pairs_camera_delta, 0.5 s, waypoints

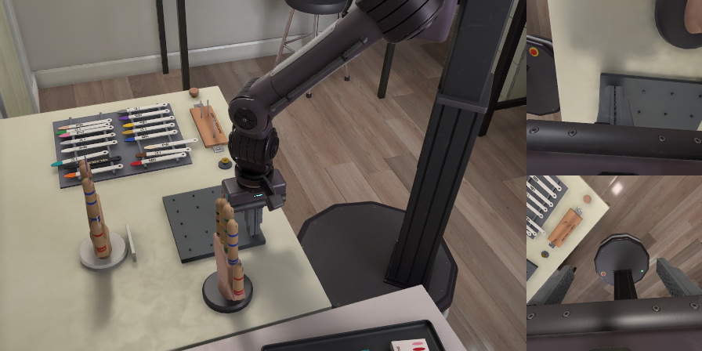R -48 -508 1315, -3 75 66, 37 -60 71, 110. L -20 101 1117, -3 75 66, -94 20 -26, 0. Base. Camera 1626, 3 -75 -66

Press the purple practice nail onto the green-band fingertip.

R: position x=+1 y=+0 z=+1 rotation rx=+0.2 ry=-0.2 rz=+0.1 | L: position x=+1 y=-26 z=-23 rotation rx=+0.1 ry=+0.3 rz=+0.4 grip=-1 | base forward=+0 left=+0 turn_left=+0.0
